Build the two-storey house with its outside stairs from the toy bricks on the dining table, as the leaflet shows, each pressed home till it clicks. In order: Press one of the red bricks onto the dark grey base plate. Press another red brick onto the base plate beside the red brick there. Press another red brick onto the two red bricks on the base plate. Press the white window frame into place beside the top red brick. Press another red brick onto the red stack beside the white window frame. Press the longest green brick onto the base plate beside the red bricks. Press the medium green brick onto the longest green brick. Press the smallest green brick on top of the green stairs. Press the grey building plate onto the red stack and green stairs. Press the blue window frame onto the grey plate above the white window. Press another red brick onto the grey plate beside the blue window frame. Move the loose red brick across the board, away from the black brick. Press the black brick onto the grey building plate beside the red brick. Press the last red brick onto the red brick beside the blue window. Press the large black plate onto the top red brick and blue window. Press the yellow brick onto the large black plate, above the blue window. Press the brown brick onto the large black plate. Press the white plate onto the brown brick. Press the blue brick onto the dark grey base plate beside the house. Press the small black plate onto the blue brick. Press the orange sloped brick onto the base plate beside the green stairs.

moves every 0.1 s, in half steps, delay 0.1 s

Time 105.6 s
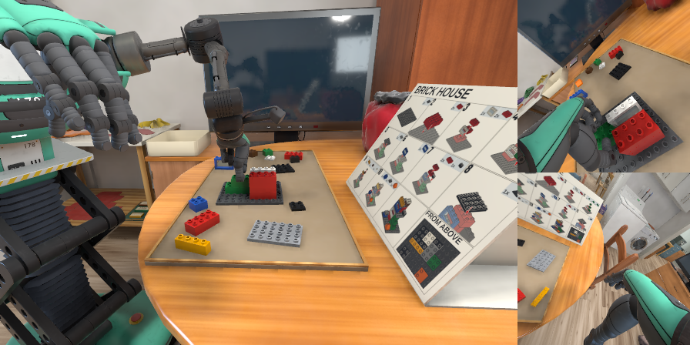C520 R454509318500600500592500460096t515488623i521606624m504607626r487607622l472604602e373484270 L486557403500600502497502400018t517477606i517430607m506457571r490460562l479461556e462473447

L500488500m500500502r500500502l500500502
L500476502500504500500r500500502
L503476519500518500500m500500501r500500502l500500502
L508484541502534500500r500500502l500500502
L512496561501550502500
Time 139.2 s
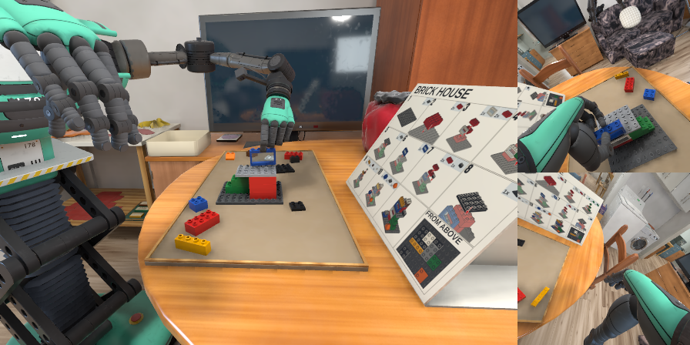C520 R454509319500600500592500460096t515488623i521606624m504607626r487607622l472604602e373484270 L500540404480598500498499600004t519468607i520442609m506455563r490457556l478459551e450480481

L497504497
L497504497
L500504498
L504504499
L500504500
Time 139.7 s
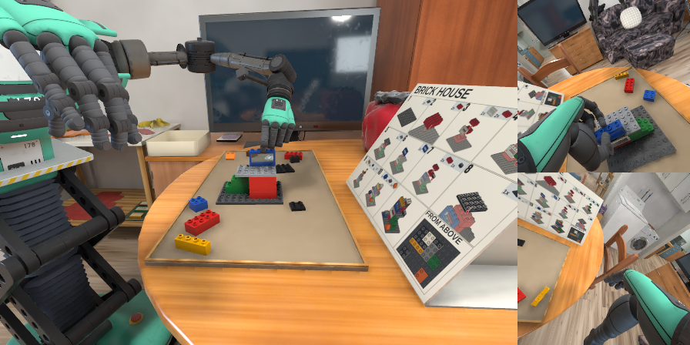C520 R454509319500600500592500460096t515488623i521606624m504607626r487607622l472604602e373484270 L500541404479598501497499600004t519468607i520442609m506455563r490457556l478459551e450480480

L496504501
L497504503
L501506504
L501512504
L501518504502500500500
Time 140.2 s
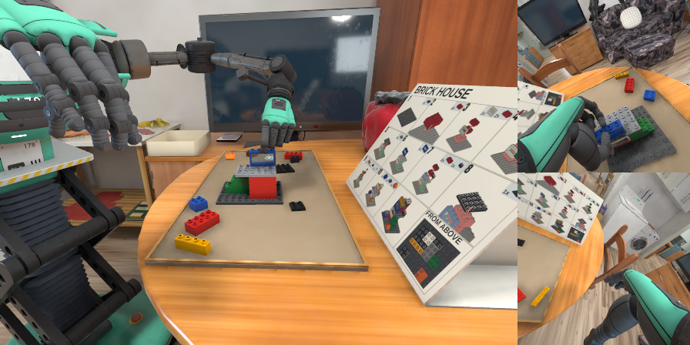C520 R454509318500600500592500460096t515488623i521606624m504607626r487607622l472604602e373484270 L500541403479598501497499600004t519468607i520442609m506455563r490457556l478459551e450480480

L500526506504500501500e503496495
L500530506e503496495
L501530504t500486493e503504497
L499528504
hold
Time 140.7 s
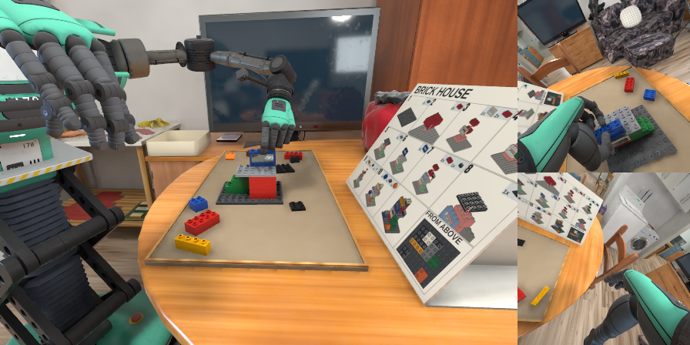C520 R454509318500600500592500460096t515488623i521606624m504607626r487607622l472604602e373484270 L500542403479598501497498600004t519467606i520441608m506455563r490457556l478459551e451479479

L500526506
hold
hold
L502520515491506504500t500484491i502518490
L503512519480510505500
L503506519483508504500
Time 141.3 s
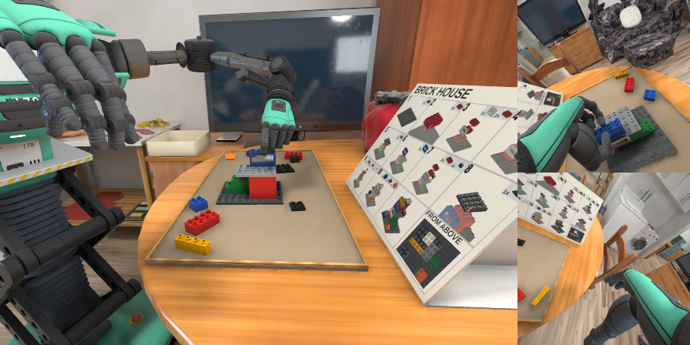C520 R454509318500600500592500460096t515488623i521606624m504607626r487607622l472604602e373484270 L500542403479598500498500600004t519467606i520441608m506454563r490457556l478459551e451480479

L503500511
L499498504
L498496500
L497498497
L497498497
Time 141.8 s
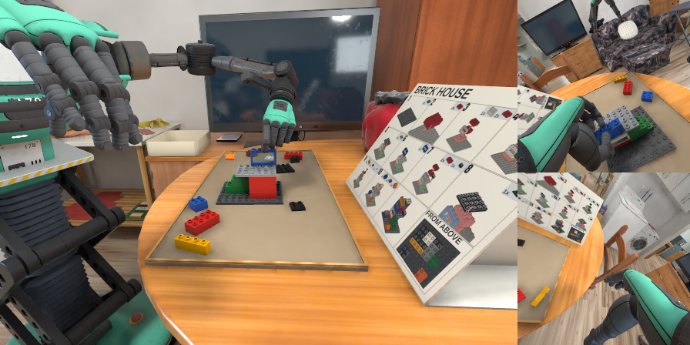C520 R454509319500600500592500460096t515488623i521606624m504607626r487607622l472604602e373484270 L501541405477597493502507600004t520468607i518442609m506454563r490457556l478459551e450482481

L500500498
L504500499
L502502500
L496502501
hold
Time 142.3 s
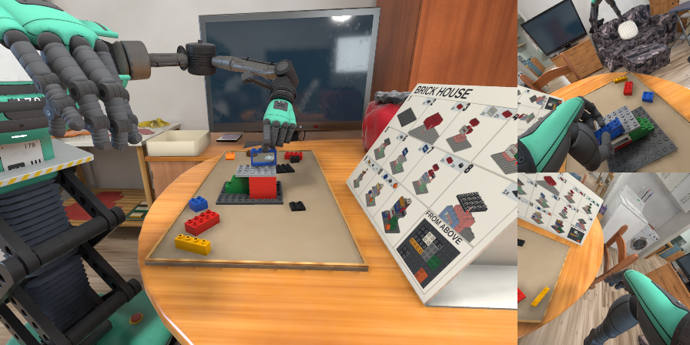C520 R454509319500600500592500460096t515488623i521606624m504607626r487607622l472604602e373484270 L501541405477597493502507600004t520468607i518442609m506454563r490457556l478459551e450482481

L501502502
L503508503
L501516502
L500522502502500500500t499483490i504518488
L500528502504500501500
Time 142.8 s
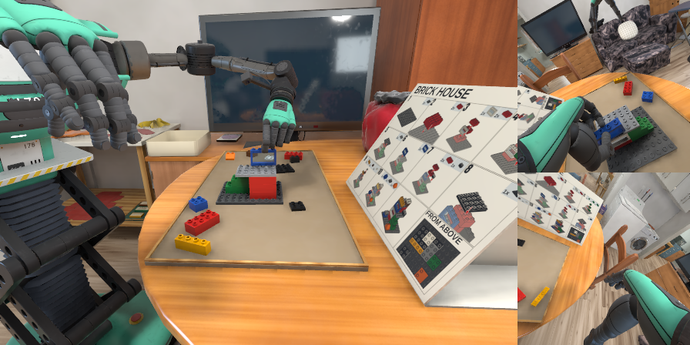C520 R454509319500600500592500460096t515488623i521606624m504607626r487607622l472604602e373484270 L501542405477597493502508600004t520468607i518442609m506454563r490457556l478459551e450482481

hold
L500528502
hold
hold
L498522500508506500500
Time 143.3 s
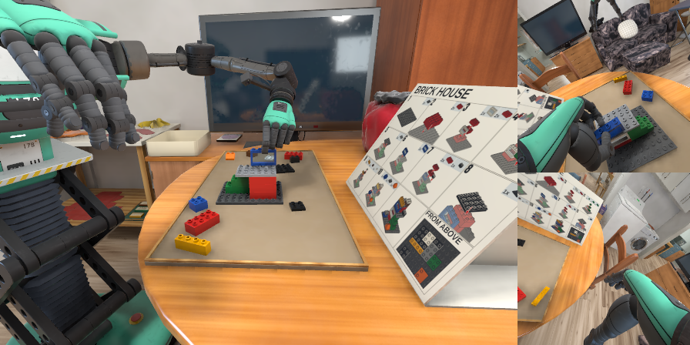C520 R454509319500600500592500460096t515488623i521606624m504607626r487607622l472604602e373484270 L501542405478597494502507600004t520468606i518441608m506454563r490457556l478459551e450482481

L497518497516512502500
L497514495520514501500t500483491i504518490
L497510495518514501500
L497502497
L498494500e504486491
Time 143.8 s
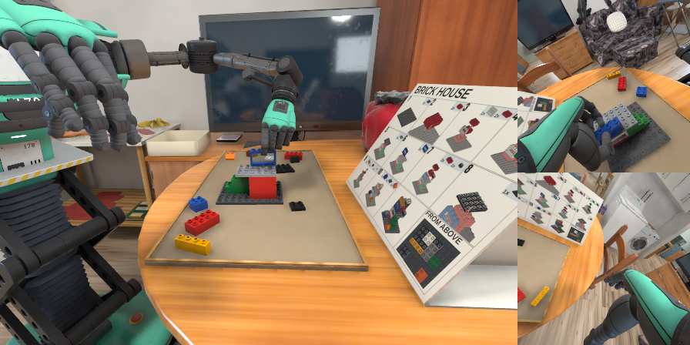C520 R454509318500600500592500460096t515488623i521606624m504607626r487607622l472604602e373484270 L501542404478597507511495599004t520468607i518442608m506454563r490457556l478459551e453481476

L500494502e500490498
L500494500
L496498499
L497498497
L500500498
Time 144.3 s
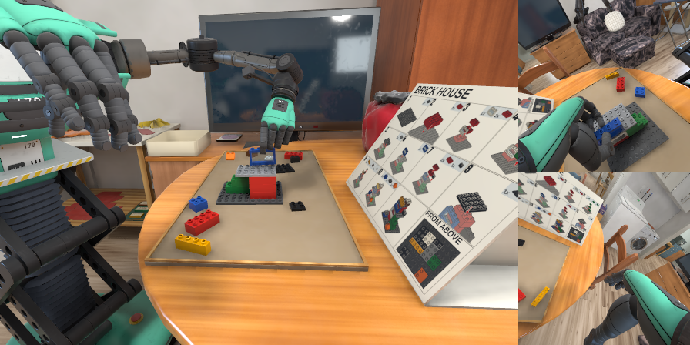C520 R454509318500600500592500460096t515488623i521606624m504607626r487607622l472604602e373484270 L500541404478597508511495599004t520468607i518442609m506455563r490457556l478459551e453479475

L505502497
L500500498
L496500501
L497500503
L503502503502500500500
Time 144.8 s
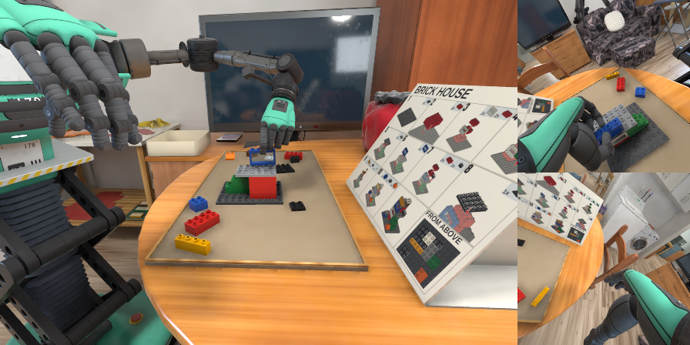C520 R454509318500600500592500460096t515488623i521606624m504607626r487607622l472604602e373484270 L500541404478597508511495599004t520468607i518442609m506455563r490457556l478459551e453479475

L503508503
L500516502502502500500
L498520501502502500500
L498524501
L498526501504500501500
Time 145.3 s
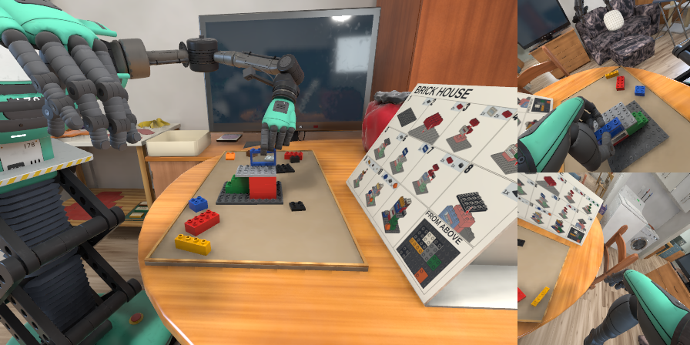C520 R454509319500600500592500460096t515488623i521606624m504607626r487607622l472604602e373484270 L501542404478597509512494599004t520468607i518442608m506455563r490457556l478459551e454479474

hold
hold
hold
hold
L497516503504504501500
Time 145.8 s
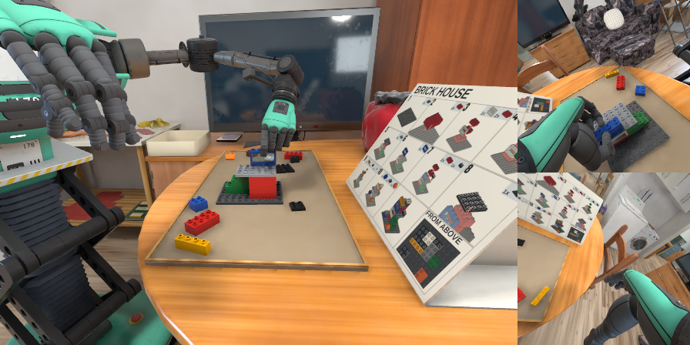C520 R454509318500600500592500460096t515488623i521606624m504607626r487607622l472604602e373484270 L501543404478597509512493599004t520468607i518443607m506455563r490457556l478459551e454480474

L496508501503506503500
L496500501503506503500
L498492501
L498490501
hold
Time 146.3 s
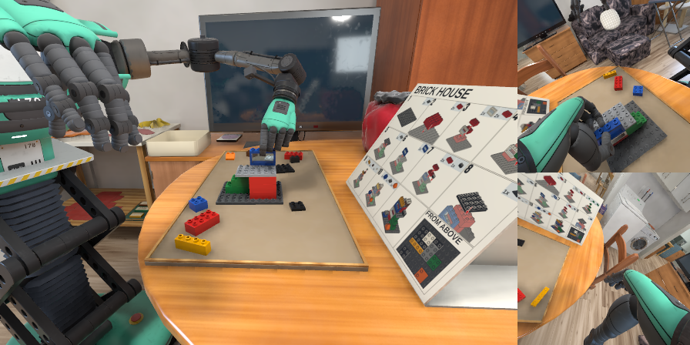C520 R454509318500600500592500460096t515488623i521606624m504607626r487607622l472604602e373484270 L500542404477597512515491599004t520468607i518442608m506455563r490457556l478459551e455479473

L497498497
hold
L501502496
L504500499
L500500500
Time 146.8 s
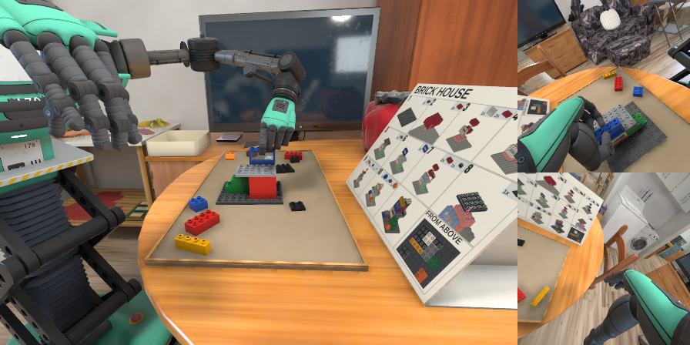C520 R454509319500600500592500460096t515488623i521606624m504607626r487607622l472604602e373484270 L500541403477597512515491599004t520468607i518442609m506455563r490457556l478459551e455479473

L496500501
L498500501
L503502503
L503508503
L500514502502500499500
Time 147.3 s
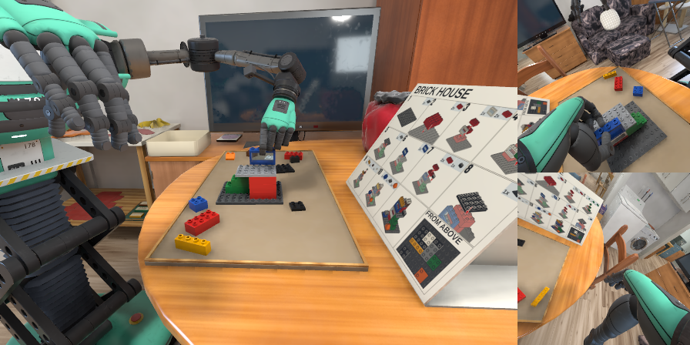C520 R454509319500600500592500460096t515488623i521606624m504607626r487607622l472604602e373484270 L500542404477597512515491599004t520468607i518442609m506455563r490457556l478459551e455479473

L498518501
L498524501504500501500
hold
L500518502502502500500
Lt500485493e500496498
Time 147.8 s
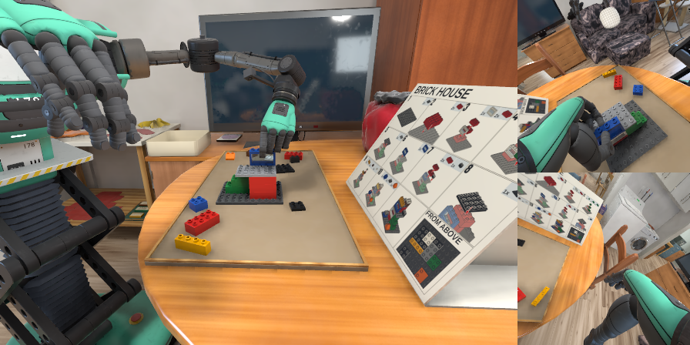C520 R454509319500600500592500460096t515488623i521606624m504607626r487607622l472604602e373484270 L500543404477597513514490598003t520467605i519443607m506455563r490457556l478459551e455480472

hold
hold
hold
L500514506491498502500
L500510508483494502500
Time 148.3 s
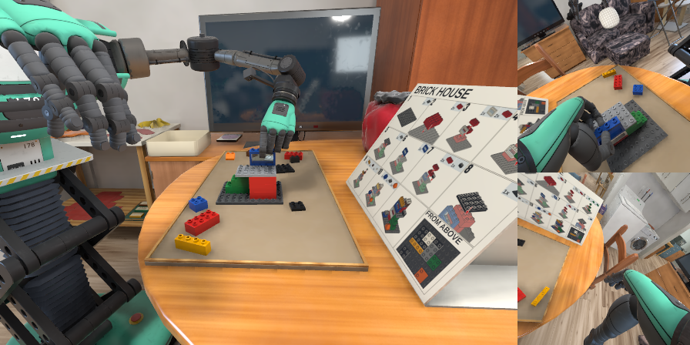C520 R454509318500600500592500460096t515488623i521606624m504607626r487607622l472604602e373484270 L500543404478597513515490598003t520467605i519443607m506455563r490457556l478459551e455479472

L501508511477494502500
L499504510477494502500
L500496506
L500490502494498500500
L500488500
